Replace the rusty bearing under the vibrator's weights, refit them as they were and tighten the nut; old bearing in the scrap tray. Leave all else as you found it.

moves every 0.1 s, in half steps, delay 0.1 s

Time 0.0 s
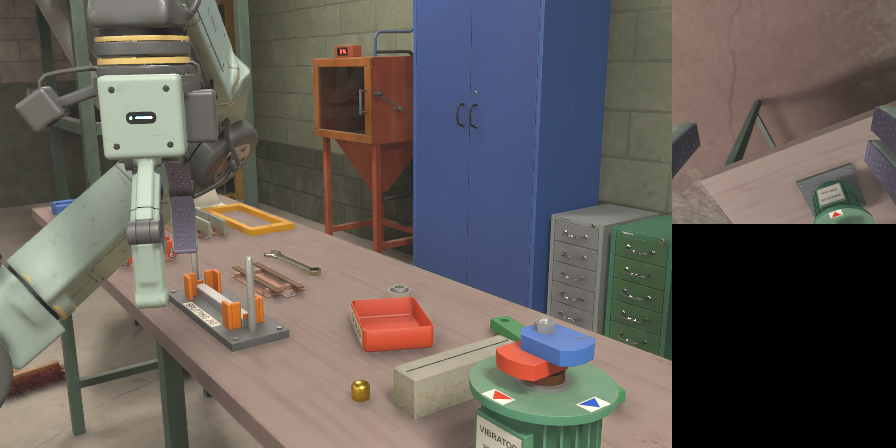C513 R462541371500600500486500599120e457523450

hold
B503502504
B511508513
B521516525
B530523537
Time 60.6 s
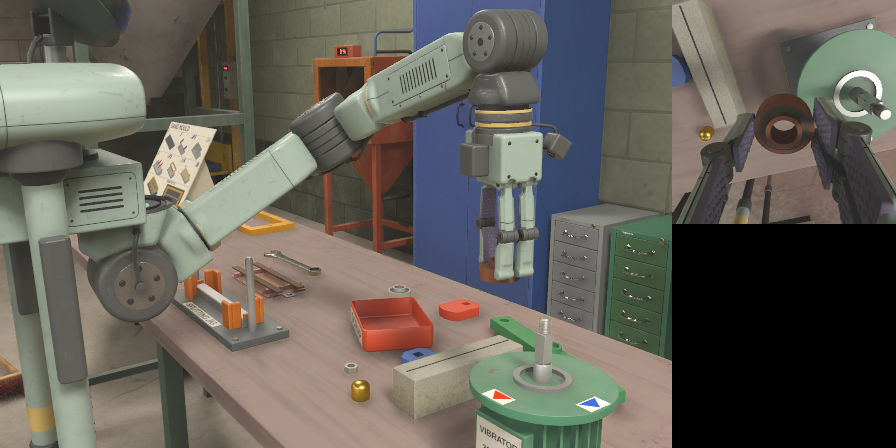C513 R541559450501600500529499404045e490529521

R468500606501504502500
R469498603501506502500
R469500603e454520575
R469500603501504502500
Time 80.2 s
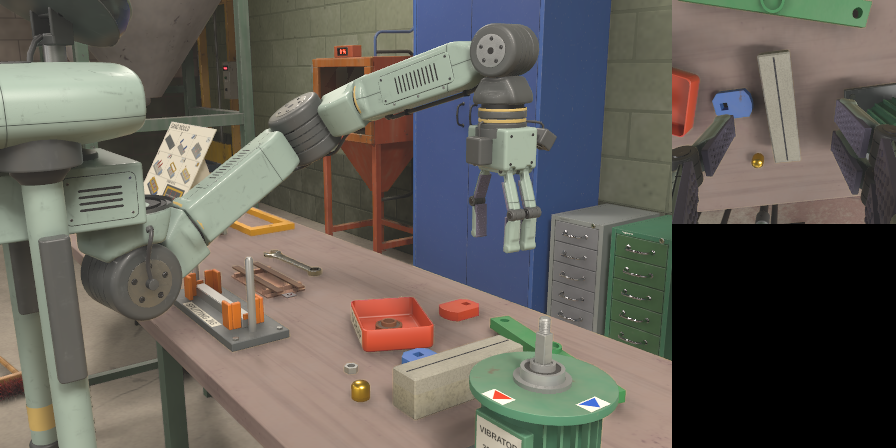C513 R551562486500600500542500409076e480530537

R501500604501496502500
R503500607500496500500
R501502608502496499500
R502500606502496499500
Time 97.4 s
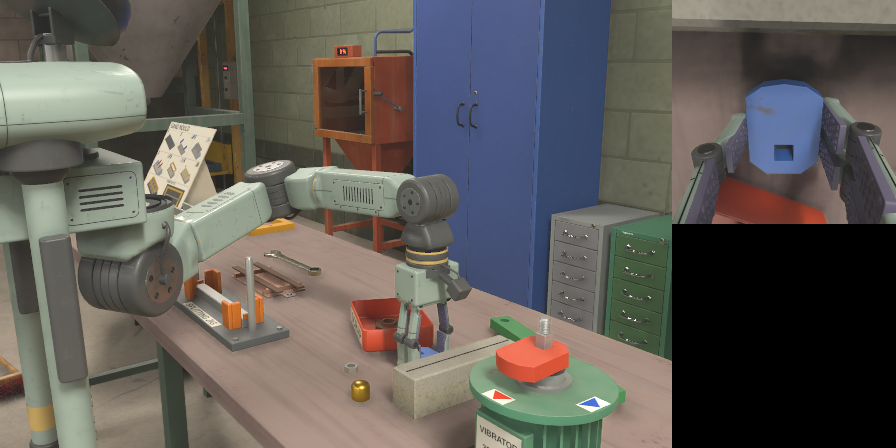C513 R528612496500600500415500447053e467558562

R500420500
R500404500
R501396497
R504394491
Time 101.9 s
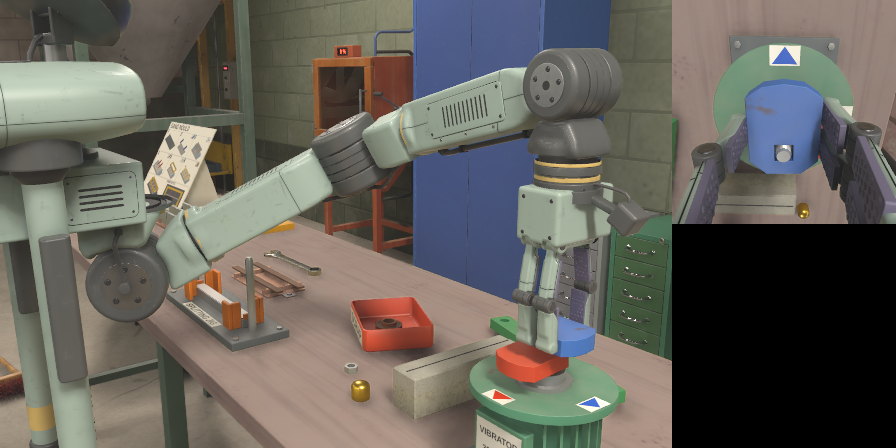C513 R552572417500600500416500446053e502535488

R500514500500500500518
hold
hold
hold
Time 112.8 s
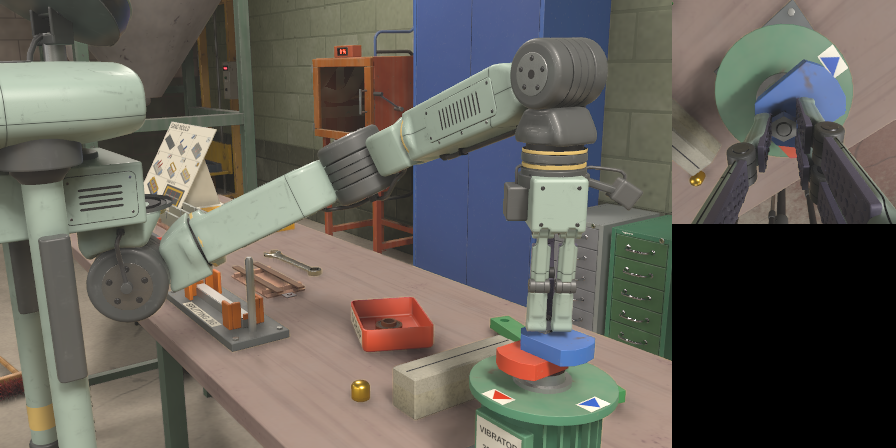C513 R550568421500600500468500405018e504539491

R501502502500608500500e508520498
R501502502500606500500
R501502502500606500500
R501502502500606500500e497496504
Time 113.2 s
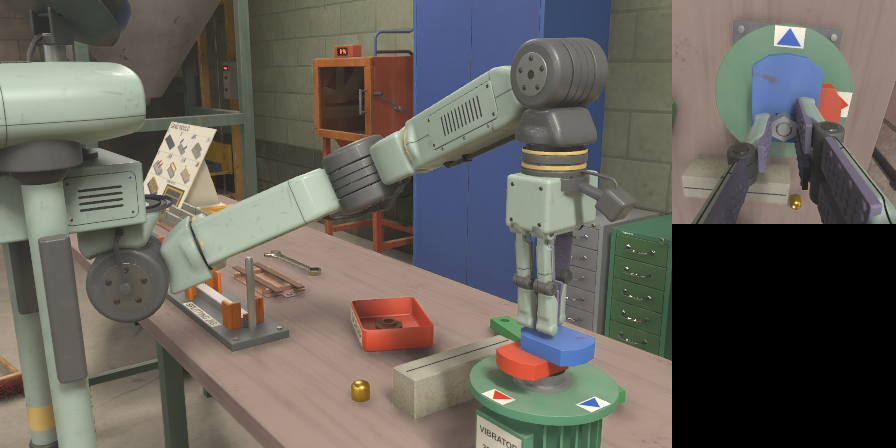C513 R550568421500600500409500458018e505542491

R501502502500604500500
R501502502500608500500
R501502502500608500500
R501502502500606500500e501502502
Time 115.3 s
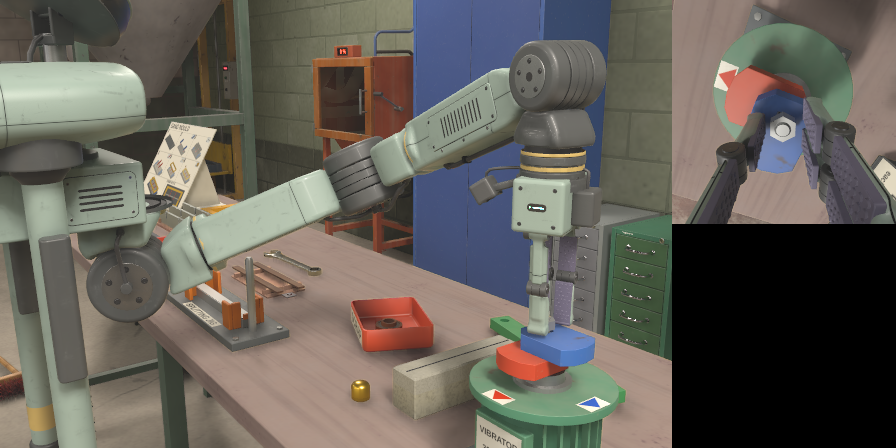C513 R550568421500600500548500588029e505542492

R500500500500404500500
R500500500500396500500
R500498500500394500500
R500500500500394500500
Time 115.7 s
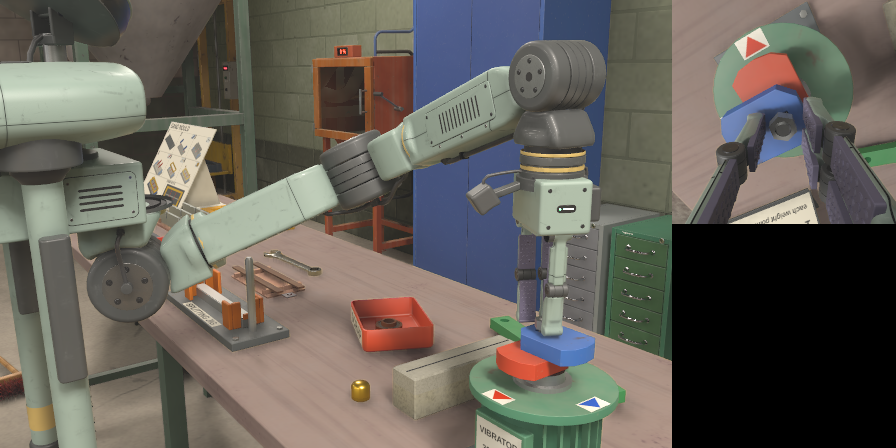C513 R550568421500600500474500597029e504540492

R500500500500392500500
R500500500500392500500
R500498500500392500500
R500498500500396500500
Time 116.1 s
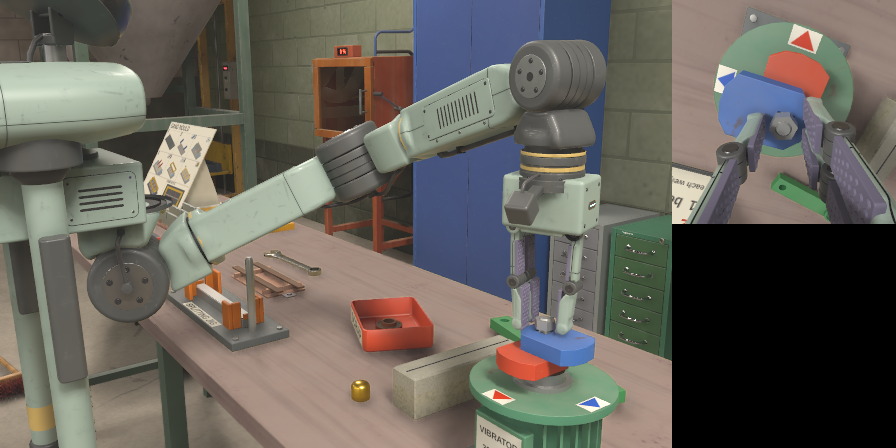C513 R550568421500600500412500548029e502536492

R501500502500392500500
R501502502500392500500
R500500500500392500500
R499498498500394500500
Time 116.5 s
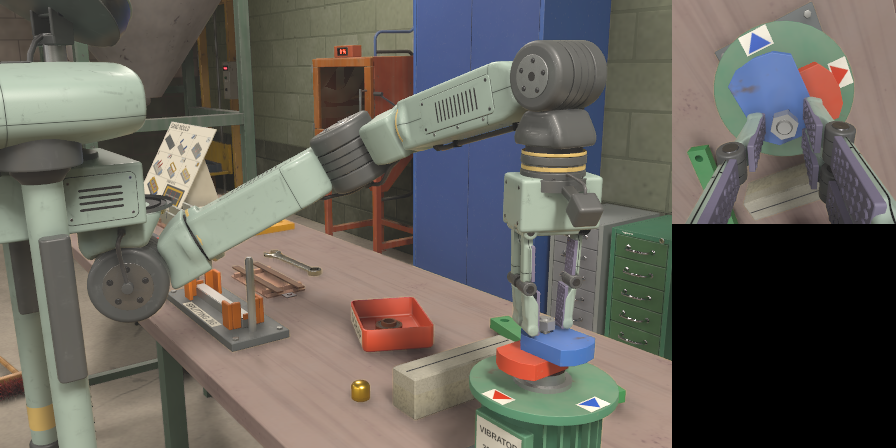C513 R550568421500600500405500469029e500533492

R500498500500390500500e494490501
R500500500500394500500e498498501
R500502500500394500500
R500500500500392500500e500498500
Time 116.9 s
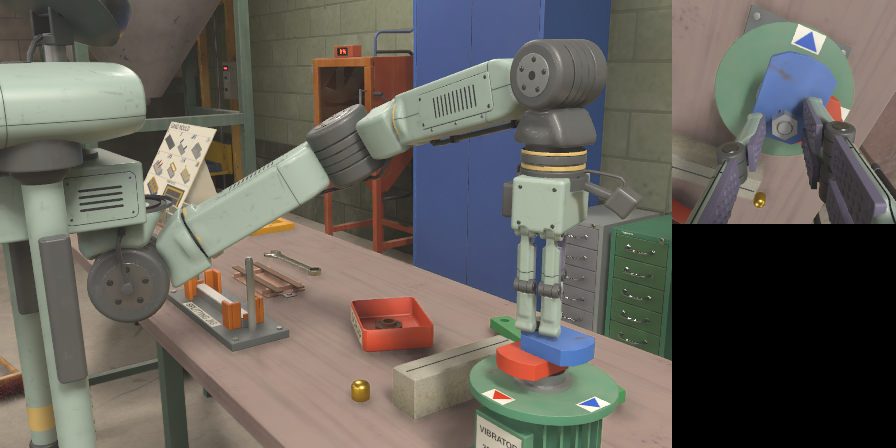C513 R550568421499600500458500409029e499531492

R500498500500392500500e503504501
R502500499500394500500
R500500500502392499500e502502499
R500498500502392499500
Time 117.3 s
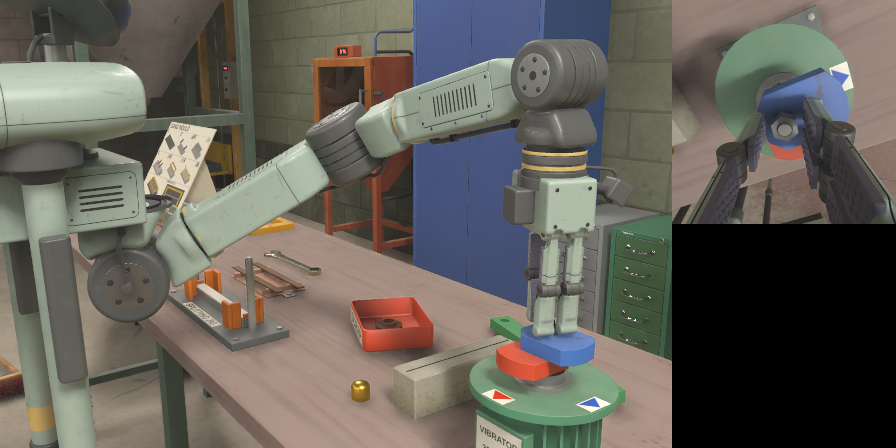C513 R550568421500600500537500407029e500531492

R500500500500394500500e498498501
R500500500500394500500e503506501
R500500500500398500500
R500500500500416500500
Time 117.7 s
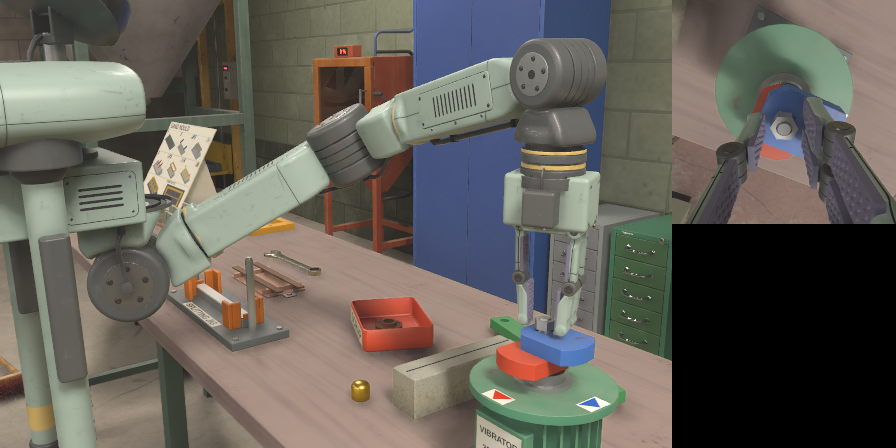C513 R550568421500600500593500463029e500531492

R500500500500440500500
R500500500500468500500
R500500500500490500500
hold
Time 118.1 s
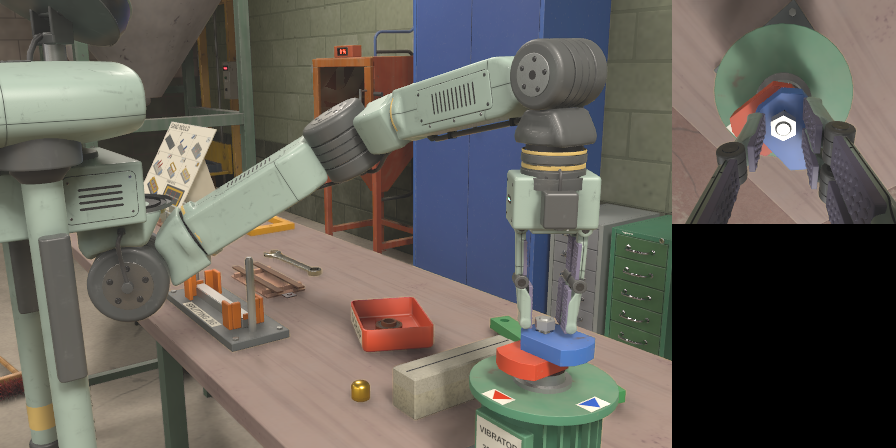C513 R550568421500600500600500491029e499530492

R500500500500500500483
hold
hold
hold
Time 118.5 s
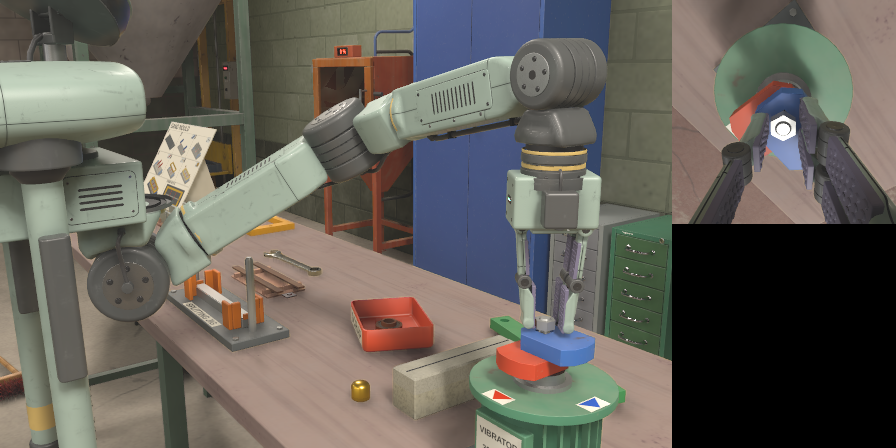C513 R550568421500600500600500491019e499530492

hold
hold
hold
R500500500500500500490
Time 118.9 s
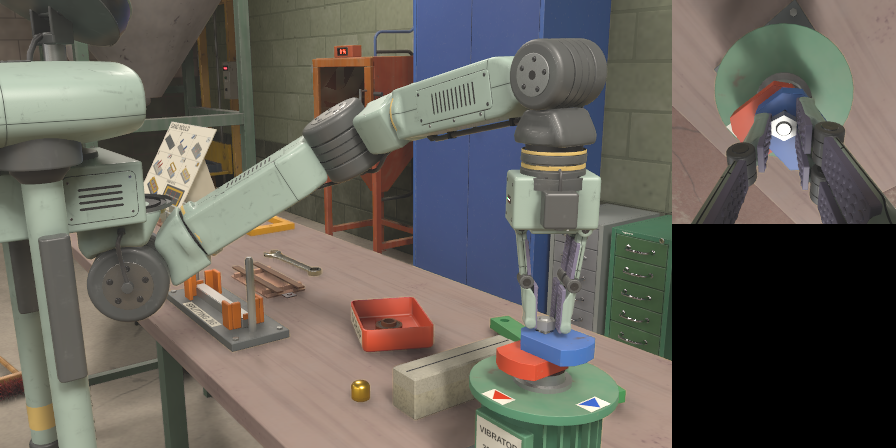C513 R550568421500600500600500491018e499530492

R500500500500504500500
R500500500500524500500
R500500500500548500500
R500500500500574500500
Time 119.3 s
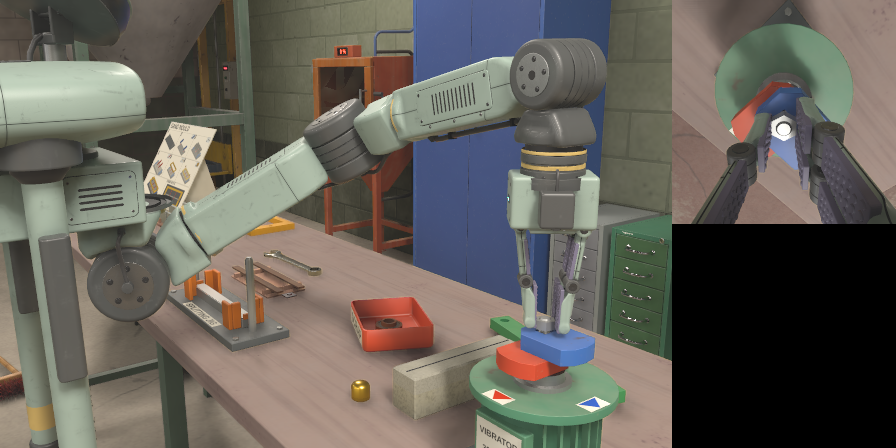C513 R550568421500600500596500472018e499530492

R500500500500596500500
R500500500500606500500
R500500500500608500500
R500500500500606500500
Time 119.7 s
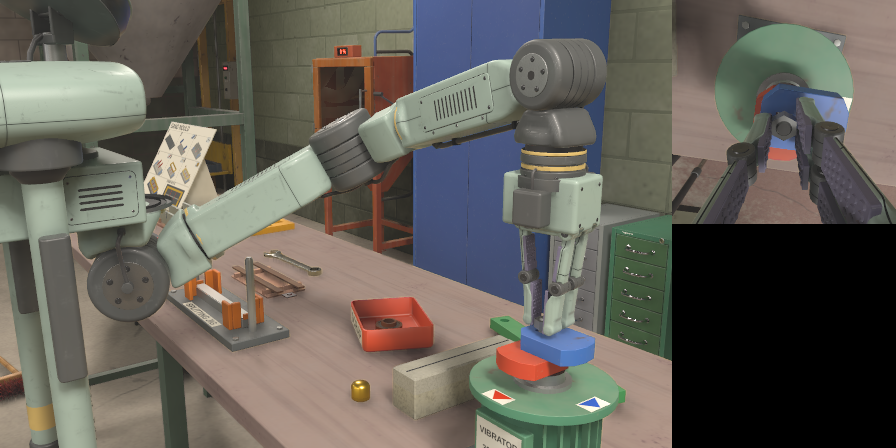C513 R550568421500600500550500414018e501534492

R500500500500608500500
R500500500500608500500
R500500500500606500500
R500500500500608500500
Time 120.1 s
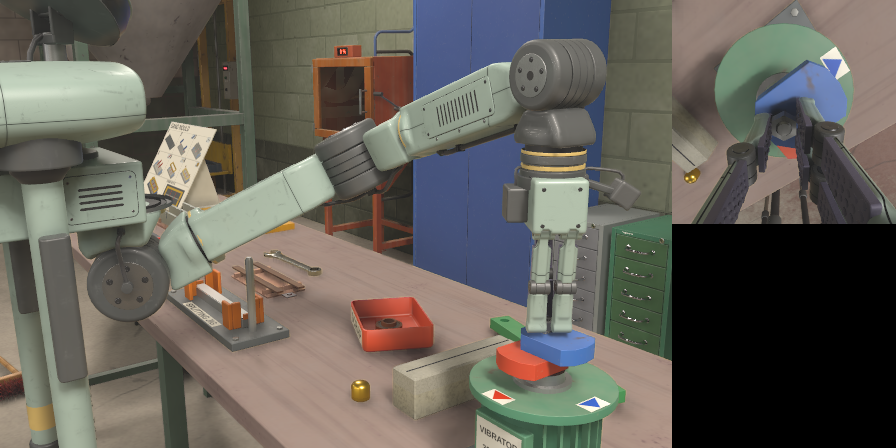C513 R550568421500600500472500404018e503537492

R501500502500608500500
R501500502500608500500
R501500502500608500500
R501500502500608500500e510518493
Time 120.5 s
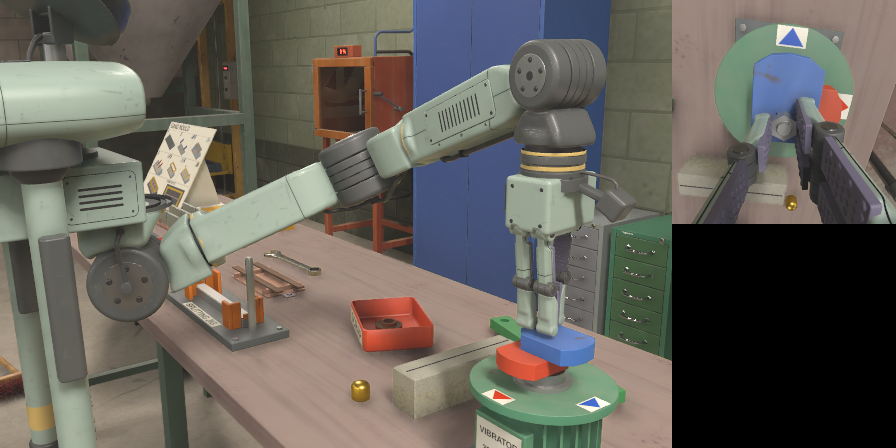C513 R550568421500600500411500454018e504540492

R501500502500608500500
R501500502500606500500
R501500502500608500500e497492499
R501500502500608500500
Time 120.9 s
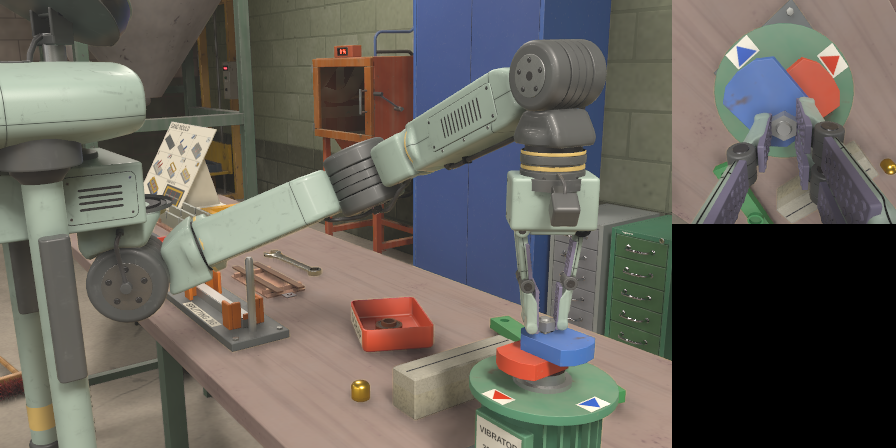C513 R550568421500600500406500534018e505542491

R501500502500606500500
R501500502500606500500
R501500502500608500500e503500496
R503500501500606500500e496486500
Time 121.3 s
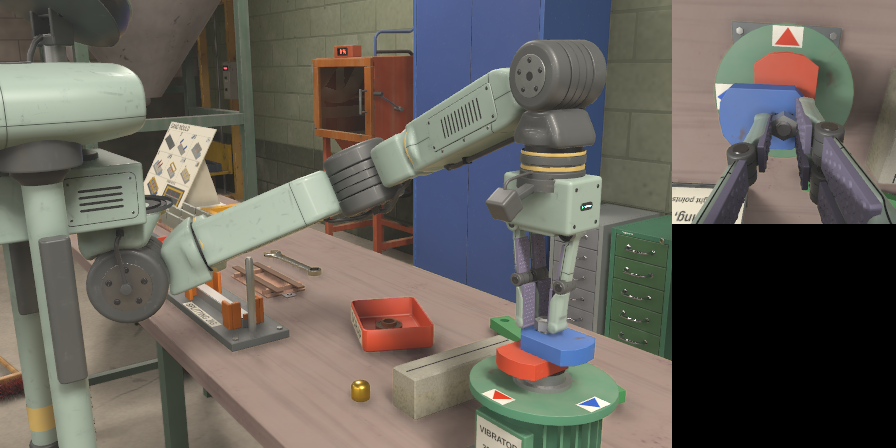C513 R550568421500600500459500591018e505543491

R503500501500610500500
R503500501500608500500
R503500501500604500500
R503500501500584500500
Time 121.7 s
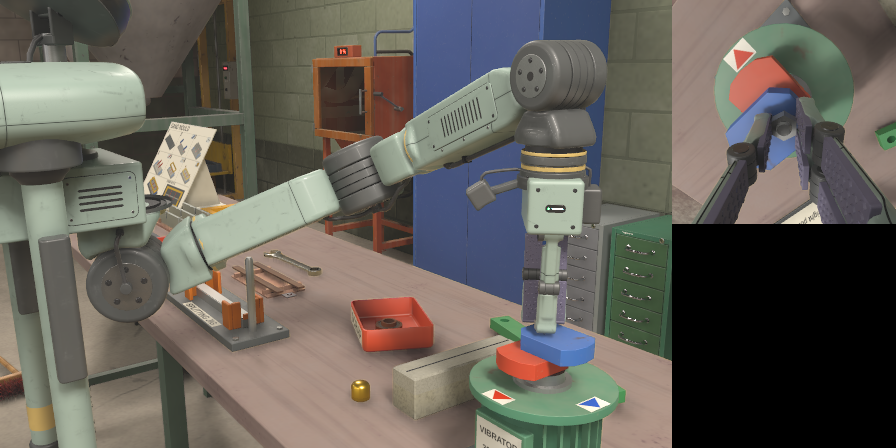C513 R550568421500600500538500592018e505543491

R503500501500560500511
R502500499500532500500
hold
R500500500500502500500
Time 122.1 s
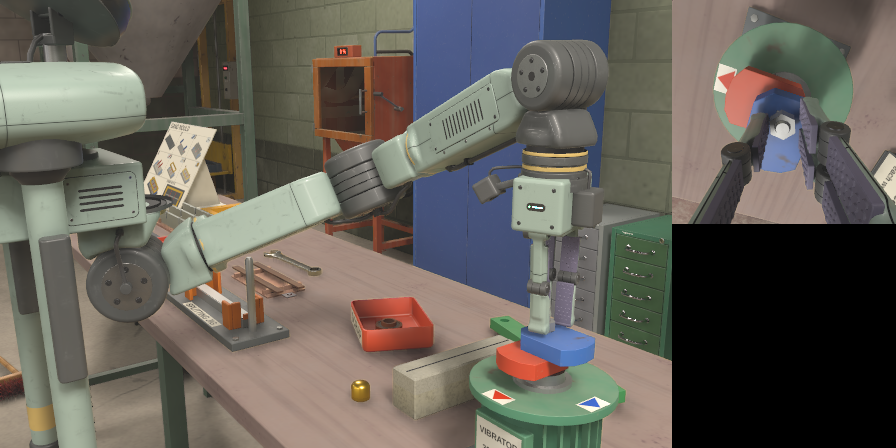C513 R550568421500600500563500578029e505544491

hold
hold
hold
R499500498500470500500
R500500500500438500500
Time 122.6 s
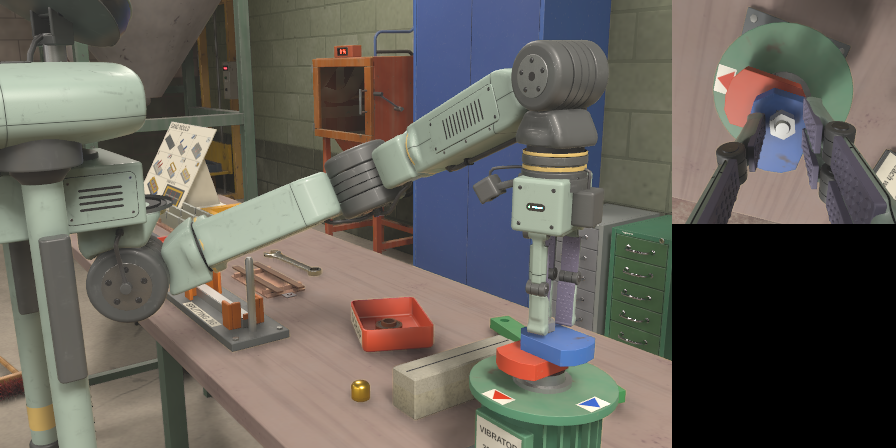C513 R550568421500600500561500579029e505543491

R500500500500414500500
R500500500500398500500
R500500500500390500500
R500500500500390500500
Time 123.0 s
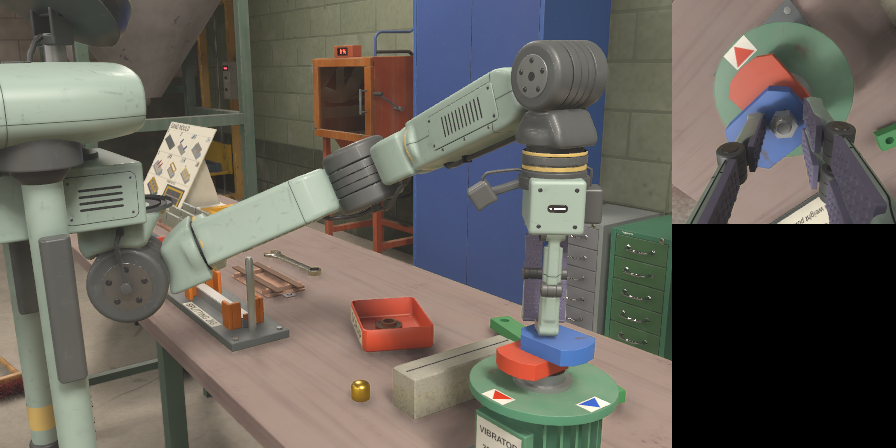C513 R550568421500600500498500600029e504541491

R498500501500390500500
R500500500500390500500
R500498500500392500500
R500498500500390500500
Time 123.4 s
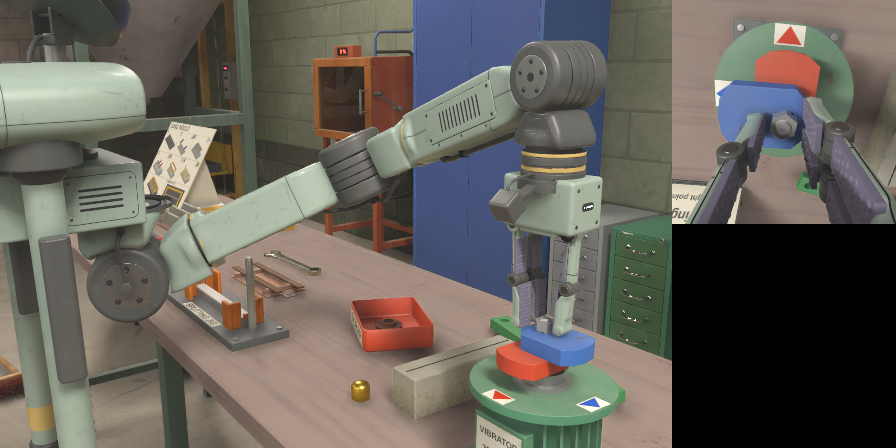C513 R550568421500600500424500566029e503538492

R500500500500392500500
R500500500500392500500
R500500500500390500500
R500500500500390500500
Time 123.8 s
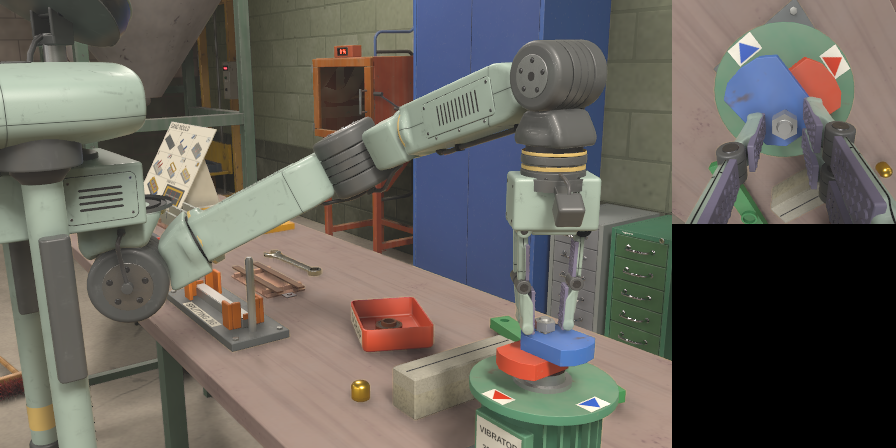C513 R550568421500600500401500489029e501535492

R500500500500392500500
R500500500500390500500
R500500500500392500500
R500500500500394500500e501502502
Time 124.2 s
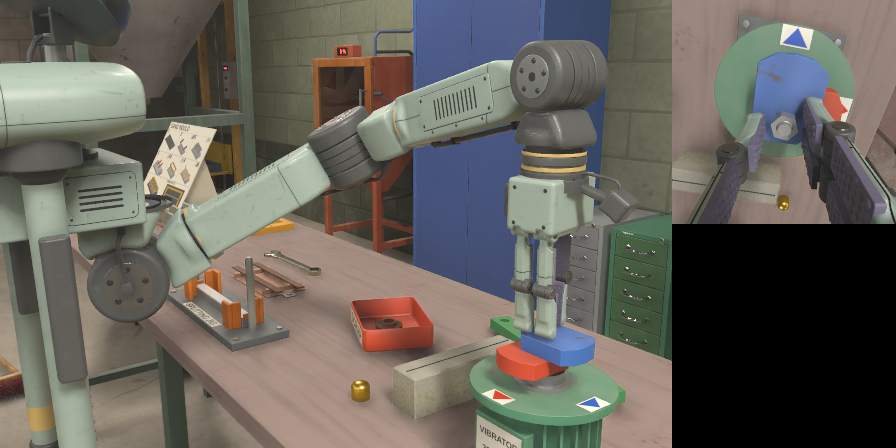C513 R550568421500600500442500419029e499531492

R500500500500392500500
R500500500500394500500
R500498500500406500500e503504501
R500498500500426500500
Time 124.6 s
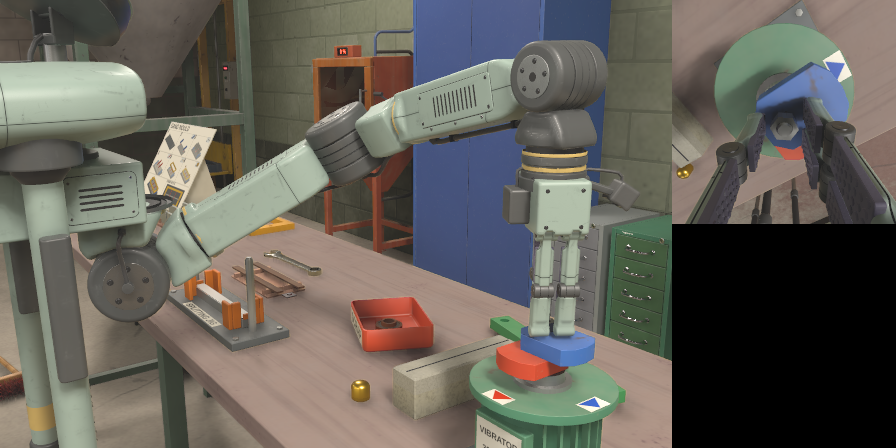C513 R550568421500600500517500401029e500531492

R500502500500458500500
hold
R500500500500498500500
R500500500500500500483
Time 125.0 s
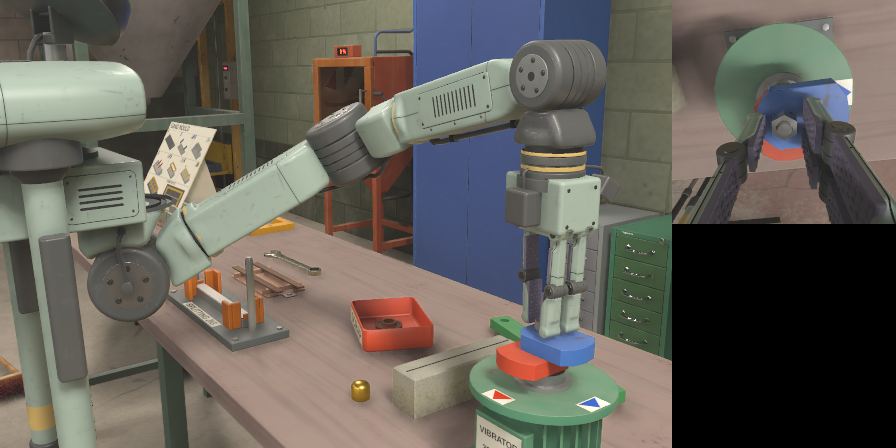C513 R550568421500600500542500409029e500531492

hold
R500500500
hold
hold
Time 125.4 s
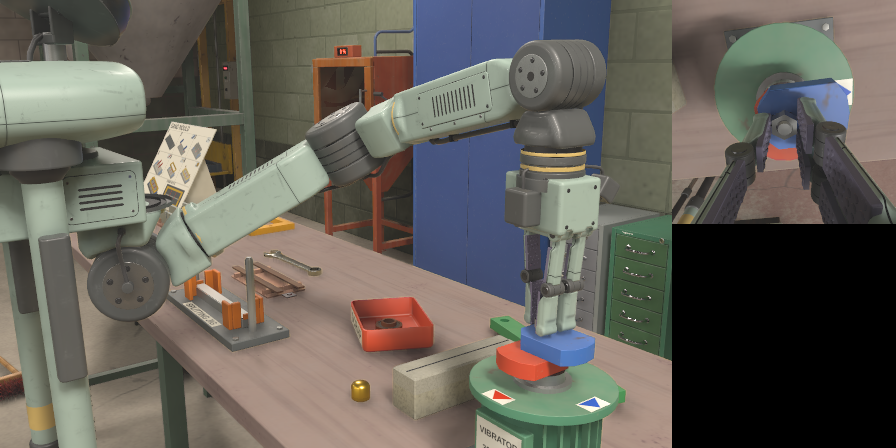C513 R550568421500600500542500409019e500531492

hold
hold
R500500500500500500490
R500500500500504500500
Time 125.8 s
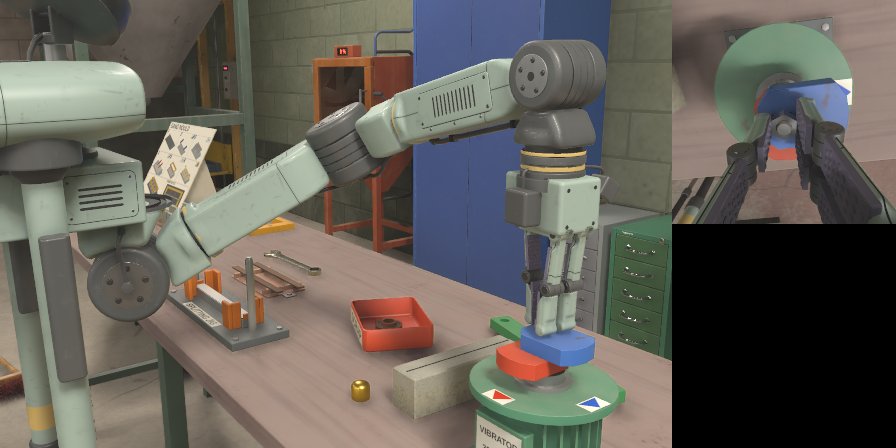C513 R550568421500600500542500409018e500531492

R500500500500530500500
R500500500500560500500
R500500500500584500500
R500500500500602500500
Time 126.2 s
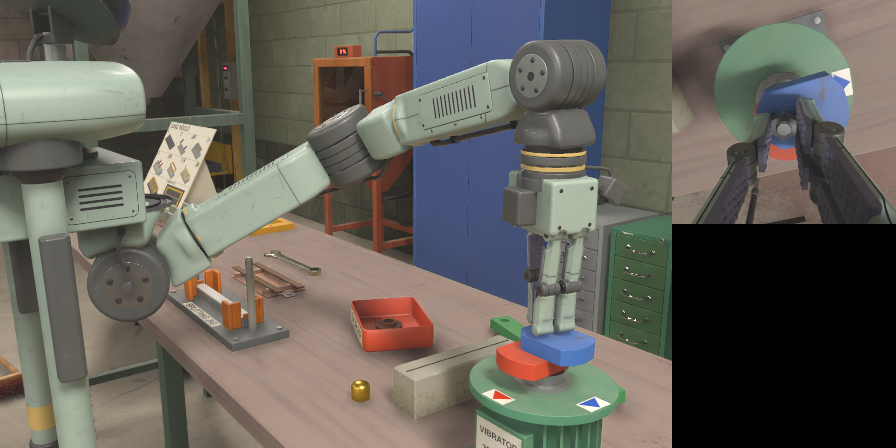C513 R550568421500600500512500401018e501533492

R501500502500606500500
R500500500500608500500
R500500500500608500500
R500500500500610500500
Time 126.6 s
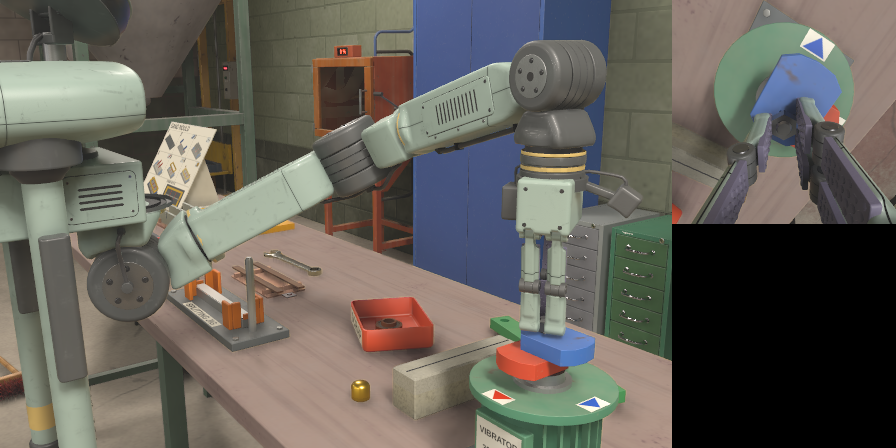C513 R550568421500600500436500423018e502537492

R500500500500608500500
R500500500500608500500
R500500500500608500500
R500500500500608500500
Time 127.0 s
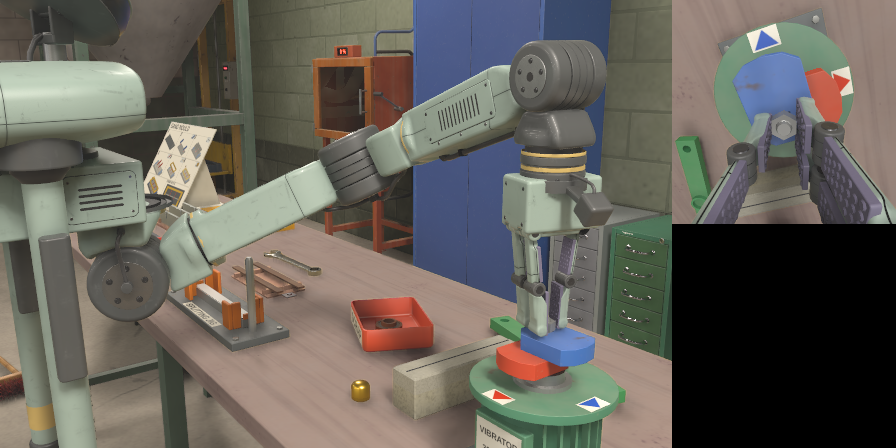C513 R550568421500600500400500494018e504540492

R500500500500610500500
R500500500500610500500
R500500500500610500500
R500500500500608500500e498500501
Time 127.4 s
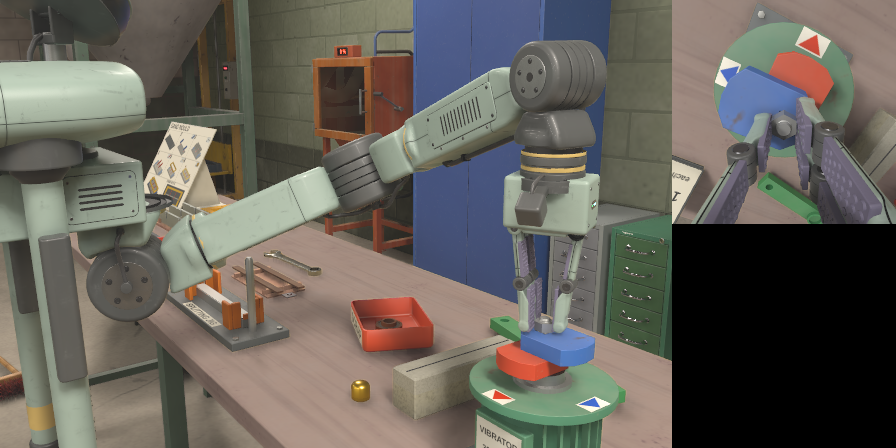C513 R550569421500600500429500570018e505542491

R500500500500608500500
R500500500500610500500
R500500500500608500500
R500500500500604500500
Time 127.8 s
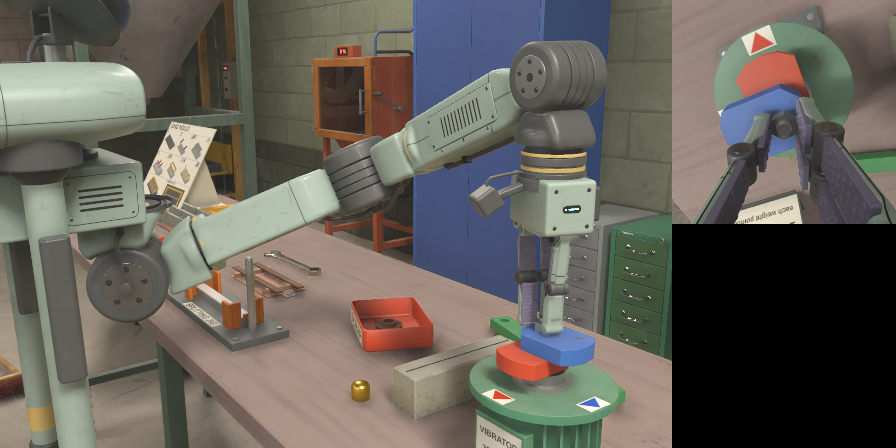C513 R550569421500600500504500600018e505543491

R500500500500592500500
R500500500500574500511
R500500500500542500500
hold
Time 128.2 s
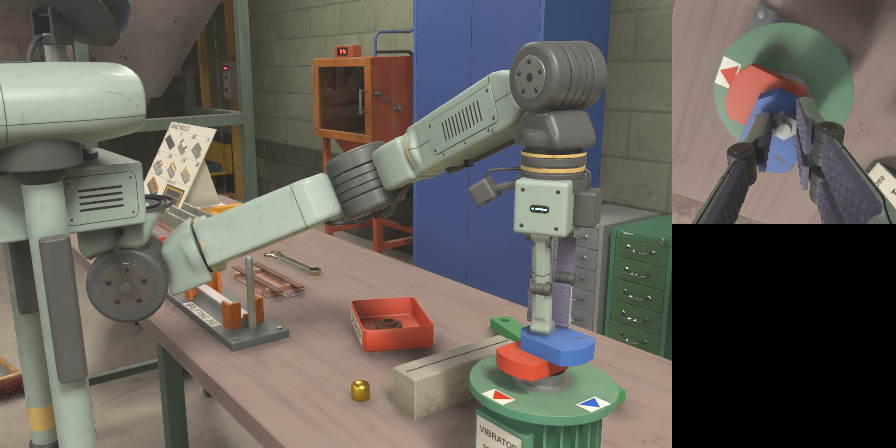C513 R550569421500600500561500579020e506544491

R500500500500502500500
hold
hold
R501500502500470500500
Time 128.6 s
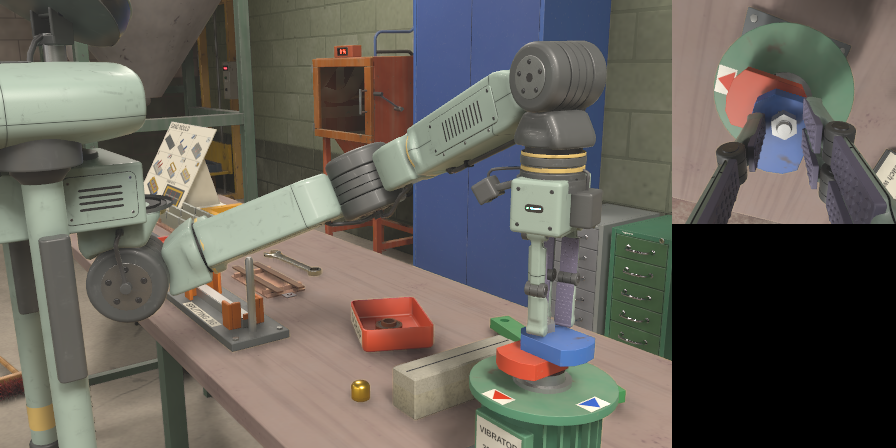C513 R550569421500600500563500577029e506544491

R501500502500440500500
R500500500500416500500
R499500498500400500500
R500500500500392500500
